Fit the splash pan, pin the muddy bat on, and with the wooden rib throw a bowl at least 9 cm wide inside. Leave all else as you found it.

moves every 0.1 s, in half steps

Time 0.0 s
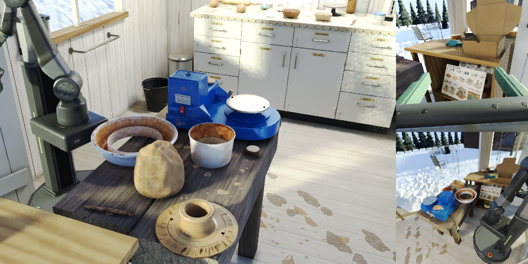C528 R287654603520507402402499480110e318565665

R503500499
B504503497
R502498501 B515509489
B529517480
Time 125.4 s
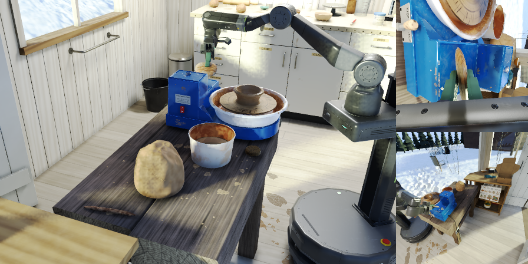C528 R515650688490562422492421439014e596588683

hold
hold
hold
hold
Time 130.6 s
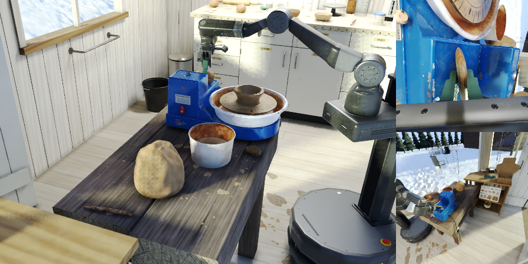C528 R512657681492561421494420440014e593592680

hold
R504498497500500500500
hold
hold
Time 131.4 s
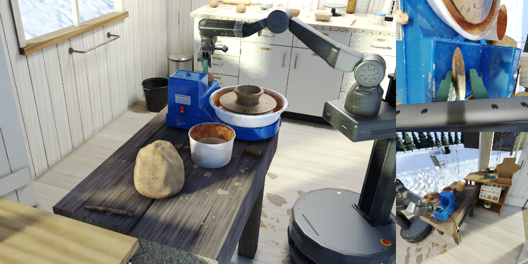C528 R512657681492562422494422438026e593591680

R502502501522500498500
R503502504524500497503
R504502505526500498500
R503502506526500498503
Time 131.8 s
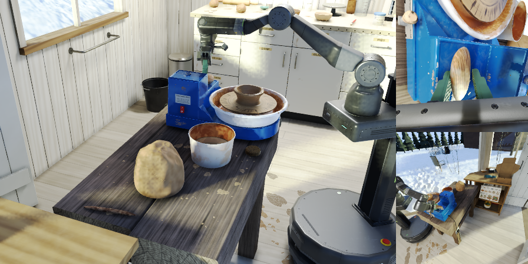C528 R512659681493575434493434426034e593586675

R504500509526500498500
R503502508526498498500
R504498509521500500500
R504498514512500499500
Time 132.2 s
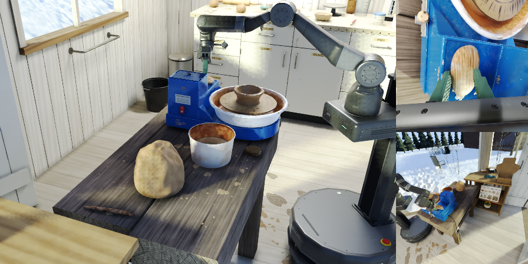C528 R512659683495585448492448415037e594582671

R503498515505500498500
R503498515
R503496515
R505492516
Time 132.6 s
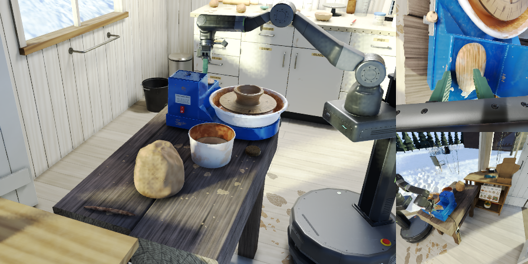C528 R512659687495587450491450414037e594583672

R506480519497500501500
R504468522495500502500
R505466521
R505472516497500501500
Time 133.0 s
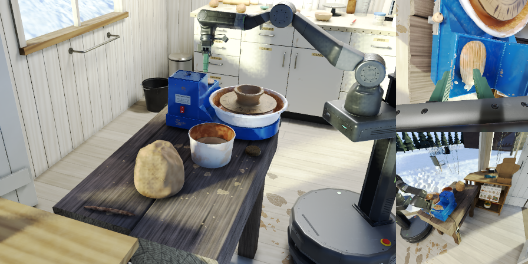C528 R513654692495585448492448415037e595584675

R503482506
R504494502
hold
hold
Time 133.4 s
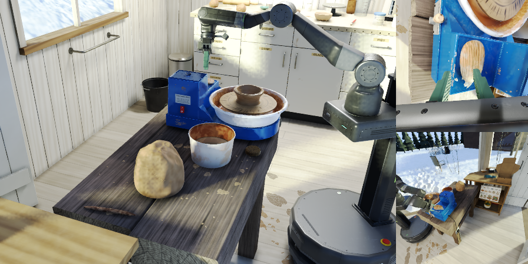C528 R513652693495585447492447416037e595584676

hold
hold
hold
hold
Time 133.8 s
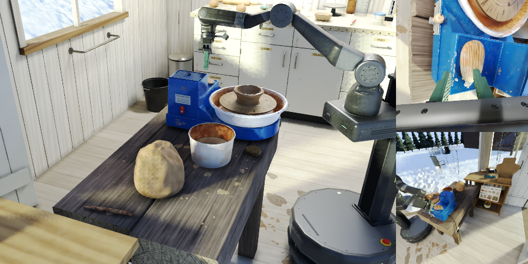C528 R513652693495585447492447416037e595584676

hold
hold
hold
hold
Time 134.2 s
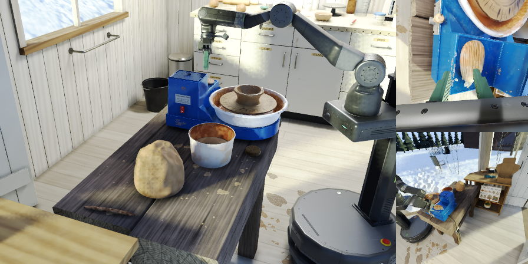C528 R513652693495585447492447416037e595584676

hold
R507492508
R511486522500500500497
R519478537496504498500
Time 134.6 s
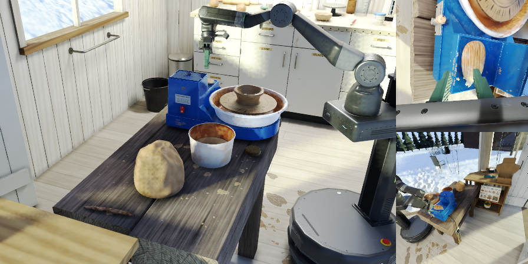C528 R514651695495585447492447416037e595584677

R528478546494512495500
R535494536490528485500
R539510516482542479500
R538520504477550475500
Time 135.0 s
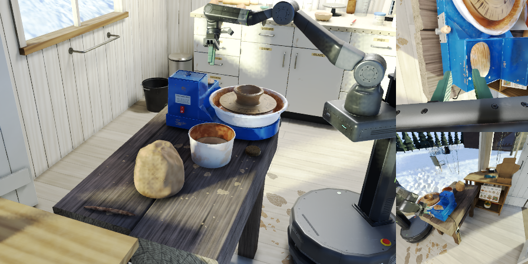C528 R520650703492581441470442424034e599582683

R538522504477552475500
R537522503477550475500
R537522503478550473500
R535522502478552473500
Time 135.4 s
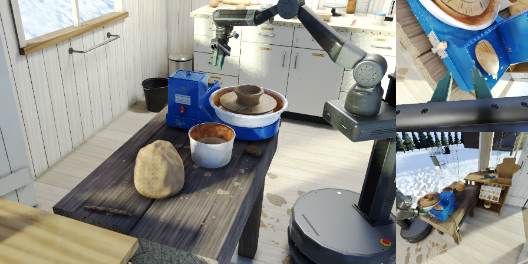C528 R528655704483572433434441453034e605577687

R534522500479552471500
R532522494483550468500
R528522490484548467500
R524522483486546463500
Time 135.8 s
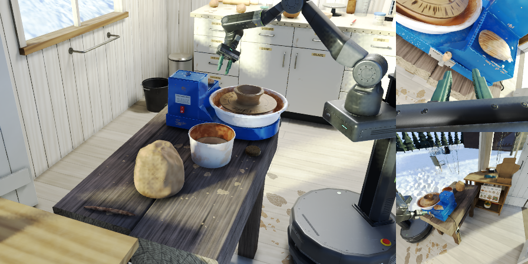C528 R534660703473567431411456491034e610572689

R522522480486544461500
R521522477487544459500
R521524477489544460500
R517526475489540465500
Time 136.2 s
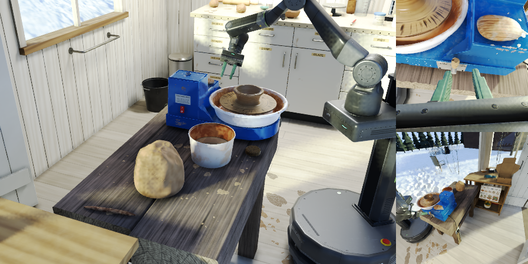C528 R538666699471569434405485526034e612568686

R511530474491532470500
R503536472496518482500
R495540470499508493500
R490540468
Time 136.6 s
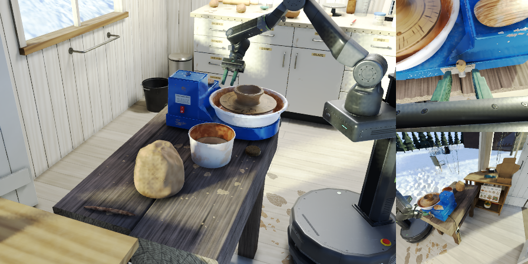C528 R539674693471571436409500542034e609569684

R489538469
R491530475
R492522480
R497510489
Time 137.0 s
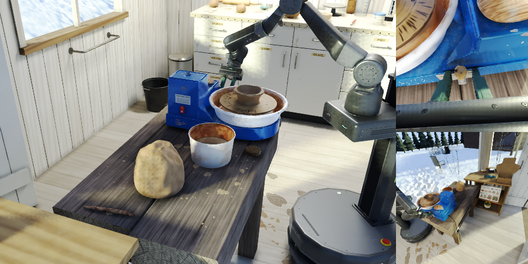C528 R536681687471571436409500542034e606573683

hold
hold
hold
hold
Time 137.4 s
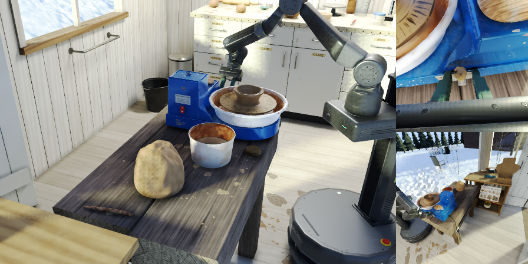C528 R536681687471571436409500542034e605573683

hold
hold
hold
R511498497
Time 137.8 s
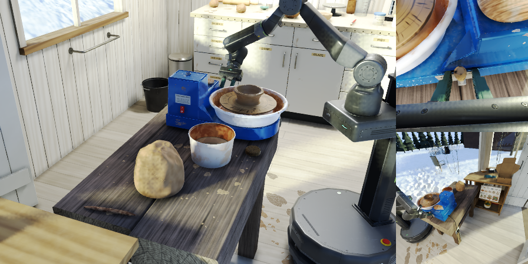C528 R536681687471571436409500542034e605573683

R519498494
R525500491
R528504490
R532508487
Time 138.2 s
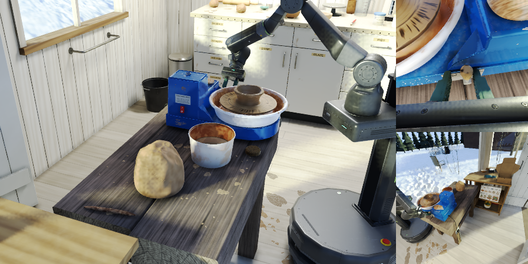C528 R540681686470571436409499542036e607570682

R532512487
R527512487
R524512488
R519510490
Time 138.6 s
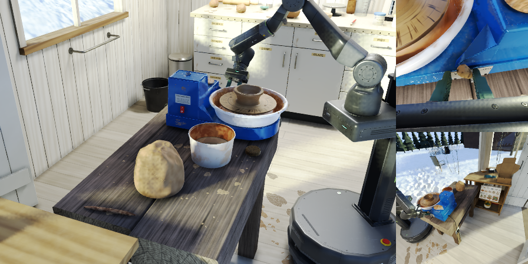C528 R544683685468571437410498543036e608569683

hold
hold
hold
R510500498
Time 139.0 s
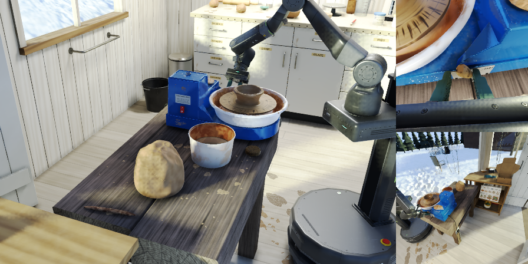C528 R544683685468571437410498543036e609569683

R510490507
R513476518
R516462526
R521448534
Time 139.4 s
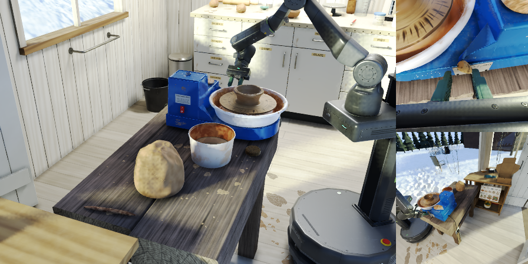C528 R546679688470571436409500542034e611567684

R523440537500498500509
R525432538
R523428537500500500540
R521420534500500500533
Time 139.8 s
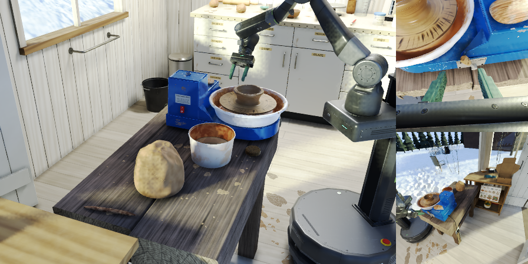C528 R551664697470571436409500541064e618560685

R517414532500500500538
R515418528
R515430524500500500513
R510450516
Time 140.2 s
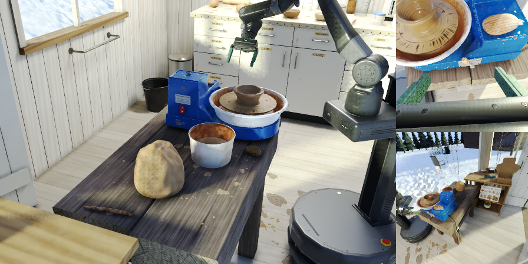C528 R554648704470571436409500542110e625554684

R507468508
R504486502
hold
R501498498
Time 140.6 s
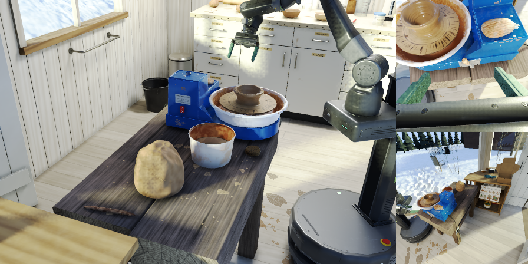C528 R555644705471571436409500542110e627552684

hold
hold
hold
hold
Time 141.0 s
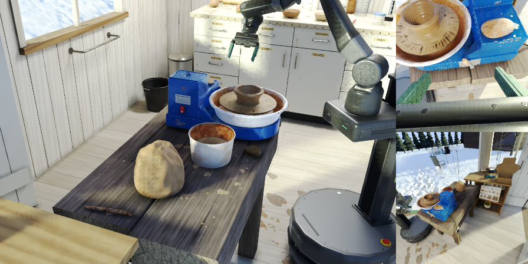C528 R555643705470571436409500542110e627552684

hold
hold
hold
hold
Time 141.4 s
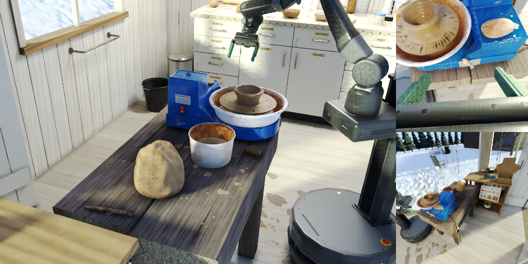C528 R555643705470571436409500542110e627552684

done
